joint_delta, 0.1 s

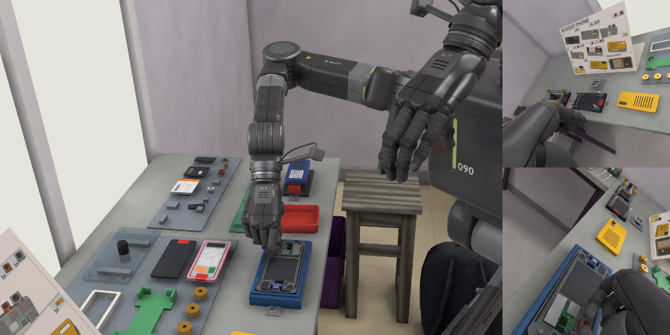R joints 117 69 -119 122 89 -41 7, 428 -214 30, -4 4 -100, 70 72 0, 2, tips 18 34 107, 18 57 109, 6 45 63, -10 42 56, -22 42 51. L joints 137 35 -79 110 97 -101 76, 397 95 343, 0 0 -100, -100 0 0, 96, tips 15 12 123, 21 -106 124, 4 -106 125, -13 -107 122, -28 -104 102. Torso joints 219. Base. Camera 915 527 660, -46 -77 -45, -84 54 -7

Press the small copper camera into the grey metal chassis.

R494499497500489506508498t501510495i502490494m500500500r500500500l501499500 B500500500
